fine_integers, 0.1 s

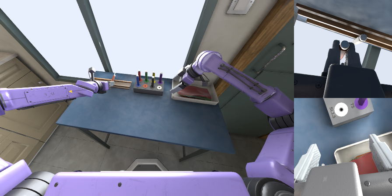R 545 -163 109, 23 44 -87, 94 -32 9, 93. L 607 239 60, 78 -27 -56, 21 96 -16, 14. Base. Head 0 52. Camera 125 0 518, 62 0 -79, 0 -100 0
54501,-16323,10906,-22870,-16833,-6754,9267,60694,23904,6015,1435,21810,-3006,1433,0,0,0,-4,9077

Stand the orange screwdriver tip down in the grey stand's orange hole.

54494,-16338,10908,-22872,-16833,-6757,9267,60503,23495,7399,-507,21957,-3887,0,0,-2,3,-33,9096
